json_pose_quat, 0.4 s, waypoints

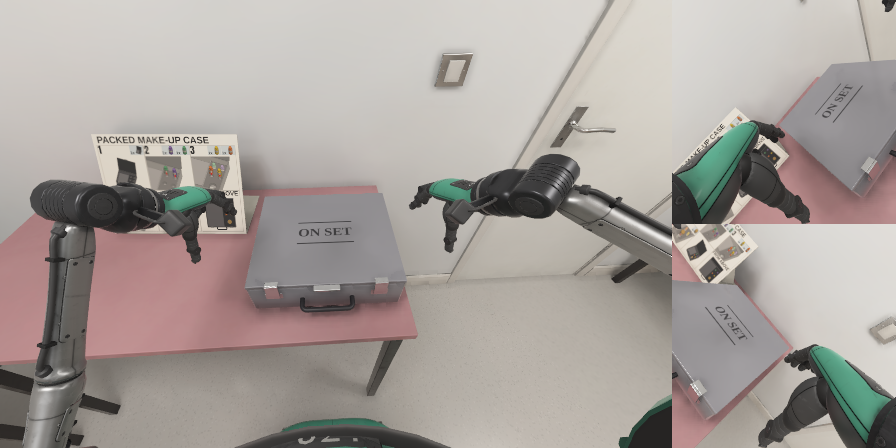R 448 -219 238, 11 2 -99, 93 34 11, 96, tips 15 -12 123, 21 106 124, 4 106 126, -12 107 122, -28 105 102. L 447 219 241, 12 -4 -99, -93 34 -13, 96, tips 15 12 123, 24 -105 124, 6 -106 125, -10 -40 66, -21 -39 59. Base. Head -3 44. Camera 96 -4 613, 69 -4 -72, -5 -100 0
{"right": {"position": [0.448, -0.219, 0.238], "rotation": [0.040, 0.573, 0.818, 0.042], "gripper": 0.096, "thumb": [0.015, -0.012, 0.123], "index": [0.021, 0.106, 0.124], "middle": [0.004, 0.106, 0.126], "ring": [-0.012, 0.107, 0.122], "little": [-0.028, 0.105, 0.102]}, "left": {"position": [0.447, 0.219, 0.241], "rotation": [0.039, -0.572, 0.818, -0.053], "gripper": 0.096, "thumb": [0.015, 0.012, 0.123], "index": [0.024, -0.105, 0.124], "middle": [0.006, -0.106, 0.125], "ring": [-0.010, -0.040, 0.066], "little": [-0.021, -0.039, 0.059]}, "base": [0.000, 0.000, 0.000], "head": [-0.052, 0.769]}

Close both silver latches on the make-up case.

{"done": true}
